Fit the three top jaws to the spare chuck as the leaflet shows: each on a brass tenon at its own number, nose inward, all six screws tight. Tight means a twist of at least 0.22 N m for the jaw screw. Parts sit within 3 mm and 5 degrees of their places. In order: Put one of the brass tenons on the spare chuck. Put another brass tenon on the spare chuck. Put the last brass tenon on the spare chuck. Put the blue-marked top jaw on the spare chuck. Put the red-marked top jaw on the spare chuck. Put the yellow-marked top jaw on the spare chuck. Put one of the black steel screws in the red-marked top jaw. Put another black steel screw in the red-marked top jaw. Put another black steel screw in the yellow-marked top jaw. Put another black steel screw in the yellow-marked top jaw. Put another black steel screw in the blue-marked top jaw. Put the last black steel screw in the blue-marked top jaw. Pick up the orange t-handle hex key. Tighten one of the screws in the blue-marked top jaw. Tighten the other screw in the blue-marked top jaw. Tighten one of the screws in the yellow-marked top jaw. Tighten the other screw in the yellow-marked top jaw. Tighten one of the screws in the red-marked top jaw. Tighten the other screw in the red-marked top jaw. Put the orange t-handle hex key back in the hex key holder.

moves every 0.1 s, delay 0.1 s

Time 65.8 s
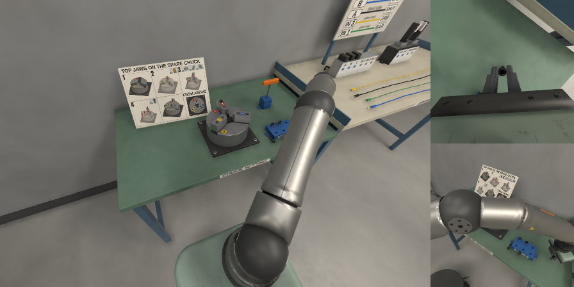C551 R622660436513596523587500450015e570579348

R456471495499499500500
R447472493499499500500
R441473492
R439474492500498500500e468464484
R440476493e470469483
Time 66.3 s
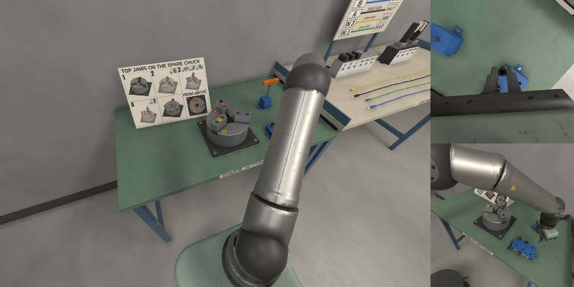C551 R597646433513596523588500452015e556560343

R440477492499498501500
R438478493
R438479493500499500500
R438481492500498500500
R439482492
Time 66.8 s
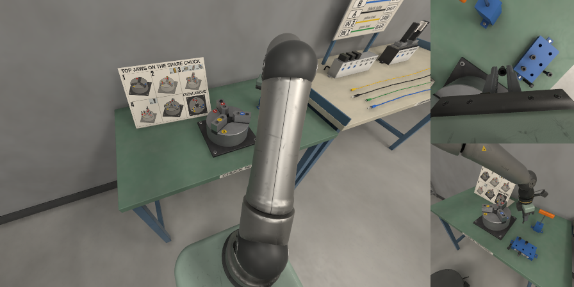C551 R559633428512596524589500455015e536544332

R438483493499498500500
R437484493
R437486492500499500500
R439490492500498501500
R450497494
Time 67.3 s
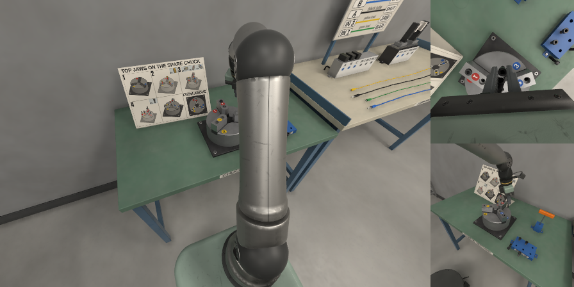C551 R528625424512596524590500457015e524539326

R465504496
R481508498
R494508500
R500505500
R500502500
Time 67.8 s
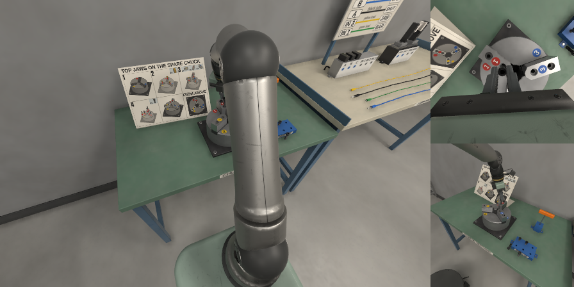C551 R515628423511597524591500458015e517539325

hold
hold
R500501500
R500503500
R500505500
R500507500
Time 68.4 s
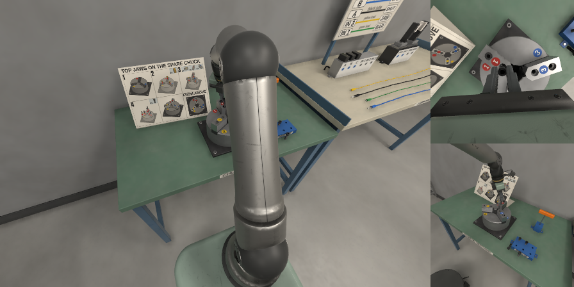C551 R515629423511597524591500458015e517539325

R500511500
R500514501
R500514500
R500513500
R500510500
